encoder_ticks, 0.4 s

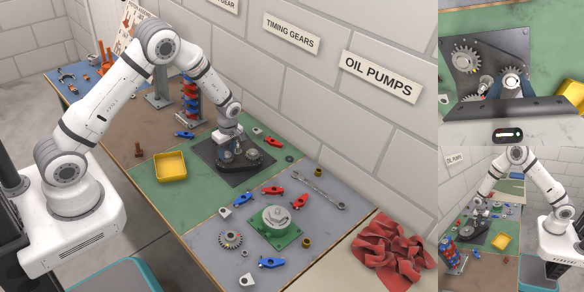R joints 2 45 102 0 32 -94, 601 -20 65, 0 0 -100, -100 -4 0, 37. Torso joints 558. Base. Camera 0 -792 1009, 43 59 -68, 81 -58 1
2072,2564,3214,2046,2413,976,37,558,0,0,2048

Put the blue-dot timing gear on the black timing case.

2072,2563,3214,2047,2412,975,50,558,0,0,2048
